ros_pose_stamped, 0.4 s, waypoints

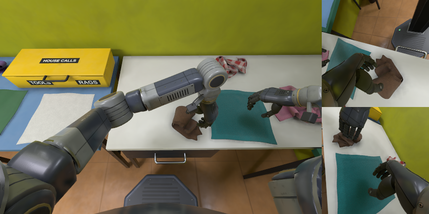R 403 -397 888, 0 0 -100, 70 71 0, 40, tips 15 19 125, 21 75 125, 4 74 125, -13 75 122, -28 77 109. L 381 -139 870, 28 36 -89, 53 71 46, 53, tips 15 -13 124, 21 -80 125, 4 -81 125, -13 -81 122, -28 -83 109. Base. Head 0 58. Camera 102 -3 1404, 53 0 -85, 0 -100 0
right_pose: {position: {x: 0.4029, y: -0.3966, z: 0.8884}, orientation: {x: -0.381, y: -0.925, z: 0.001, w: 0.002}}
right_gripper: {position: 0.0402}
right_thumb: {thumb_x: 0.0148, thumb_y: 0.0192, thumb_z: 0.1247}
right_index: {index_x: 0.0214, index_y: 0.0745, index_z: 0.1254}
right_middle: {middle_x: 0.0042, middle_y: 0.0742, middle_z: 0.1254}
right_ring: {ring_x: -0.0129, ring_y: 0.0752, ring_z: 0.1218}
right_little: {little_x: -0.0278, little_y: 0.0769, little_z: 0.1091}
left_pose: {position: {x: 0.3809, y: -0.1392, z: 0.8704}, orientation: {x: 0.309, y: 0.921, z: 0.224, w: 0.078}}
left_gripper: {position: 0.0526}
left_thumb: {thumb_x: 0.0150, thumb_y: -0.0128, thumb_z: 0.1245}
left_index: {index_x: 0.0209, index_y: -0.0804, index_z: 0.1248}
left_middle: {middle_x: 0.0037, middle_y: -0.0806, middle_z: 0.1254}
left_ring: {ring_x: -0.0127, ring_y: -0.0810, ring_z: 0.1215}
left_little: {little_x: -0.0275, little_y: -0.0826, little_z: 0.1091}
base: {forward: 0.0000, left: 0.0000, turn_left: 0.000}
head: {pan: -0.001, tilt: 1.012}

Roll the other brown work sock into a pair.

right_pose: {position: {x: 0.4032, y: -0.3962, z: 0.8885}, orientation: {x: -0.381, y: -0.925, z: 0.002, w: 0.002}}
right_thumb: {thumb_x: 0.0149, thumb_y: 0.0193, thumb_z: 0.1247}
right_index: {index_x: 0.0214, index_y: 0.0746, index_z: 0.1253}
right_middle: {middle_x: 0.0043, middle_y: 0.0749, middle_z: 0.1254}
right_ring: {ring_x: -0.0130, ring_y: 0.0754, ring_z: 0.1219}
right_little: {little_x: -0.0277, little_y: 0.0771, little_z: 0.1090}
left_pose: {position: {x: 0.3975, y: -0.1193, z: 0.8704}, orientation: {x: 0.301, y: 0.953, z: 0.020, w: 0.012}}
left_gripper: {position: 0.0525}
left_thumb: {thumb_x: 0.0150, thumb_y: -0.0128, thumb_z: 0.1246}
left_middle: {middle_x: 0.0038, middle_y: -0.0804, middle_z: 0.1254}
left_ring: {ring_x: -0.0122, ring_y: -0.0802, ring_z: 0.1220}
left_little: {little_x: -0.0281, little_y: -0.0825, little_z: 0.1097}
base: {forward: -0.0001, left: -0.0001, turn_left: 0.000}
head: {pan: 0.001, tilt: 1.012}
